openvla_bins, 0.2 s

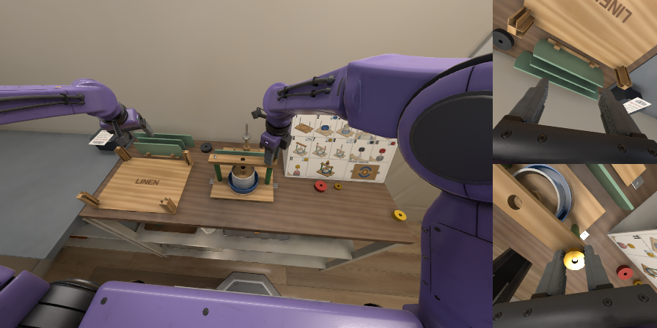R 87 -21 568, 0 63 77, 63 -60 49, 29. L -391 -107 596, -11 26 96, -96 21 -17, 74. Base. Camera 604, 0 -63 -78

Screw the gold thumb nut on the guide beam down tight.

128 128 128 128 106 101 119 128 128 128 128 128 128 200 128 128 128
